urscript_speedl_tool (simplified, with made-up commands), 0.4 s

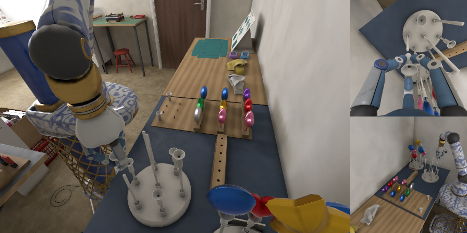R -158 331 247, 4 100 -1, 96 -3 28, 10, tips 0 -12 147, 12 6 148, -12 7 148. Base. Camera 600, -4 64 77, 100 7 0

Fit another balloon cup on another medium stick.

speedl(in_tool([0.000, -0.007, 0.068, -0.14, -0.12, 0.00]), a=5)
rq_move(255)
set_thumb([0.000, 0.000, 0.000])
set_index([0.000, 0.000, 0.000])
set_middle([0.000, 0.000, 0.000])
set_base([0.000, 0.000, 0.000])
